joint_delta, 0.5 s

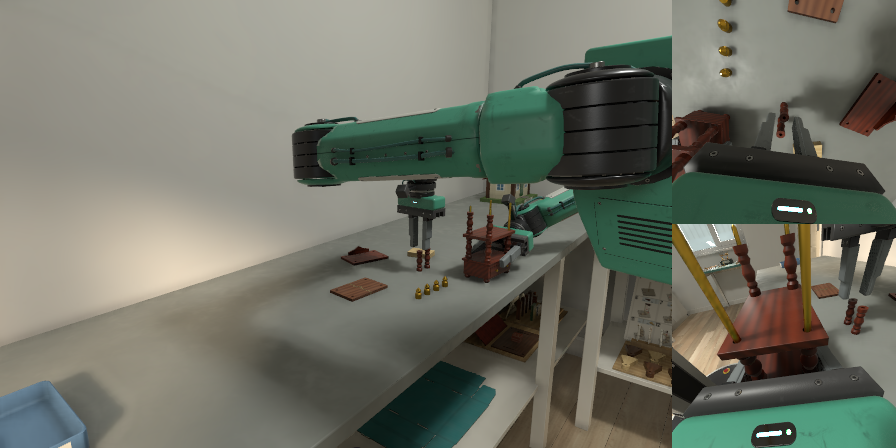R joints 72 51 -107 105 -12 38 -113, 467 -73 43, -17 95 -26, 98 17 1, 72. L joints 85 22 -94 93 84 -85 -8, 584 36 72, 0 0 -100, 98 17 0, 26. Torso joints 554. Base. Camera -189 743 371, 83 -50 -23, -52 -85 -3

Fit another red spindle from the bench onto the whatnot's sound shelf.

R494499502497504503496490 L473495488488475521496500 B500500500
